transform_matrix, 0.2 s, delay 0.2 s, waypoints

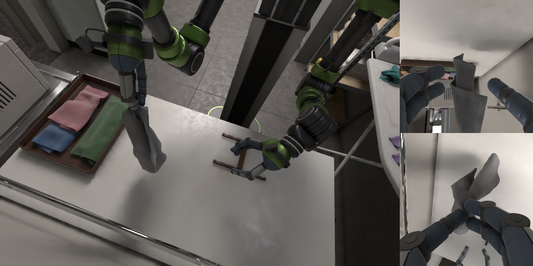R 646 -298 1281, 26 7 -96, -92 -29 -27, 0, tips 0 -9 146, 12 6 147, -12 6 147. L 607 -25 1083, 18 -73 -66, 98 15 10, 50, tips 0 34 145, 12 -33 146, -12 -33 146. Base. Camera 861 -110 1628, -48 -8 -87, -32 94 9
right matrix: 0.302 -0.917 0.262 0.646 -0.953 -0.294 0.071 -0.298 0.012 -0.271 -0.962 1.281; gripper: 0.000; thumb: 0.000 -0.009 0.146; index: 0.012 0.006 0.147; middle: -0.012 0.006 0.147
left matrix: -0.021 0.984 0.179 0.607 0.672 0.147 -0.726 -0.025 -0.740 0.105 -0.664 1.083; gripper: 0.050; thumb: 0.000 0.034 0.145; index: 0.012 -0.033 0.146; middle: -0.012 -0.033 0.146
base: 0.000 0.000 0.000

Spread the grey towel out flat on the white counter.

right matrix: 0.470 -0.833 0.290 0.648 -0.881 -0.462 0.101 -0.297 0.050 -0.303 -0.952 1.281; thumb: 0.000 0.008 0.138; index: 0.012 -0.007 0.141; middle: -0.012 -0.006 0.141
left matrix: 0.004 0.994 0.110 0.617 0.667 0.079 -0.741 -0.046 -0.745 0.076 -0.662 1.093; thumb: 0.000 0.035 0.145
base: 0.000 0.001 0.000
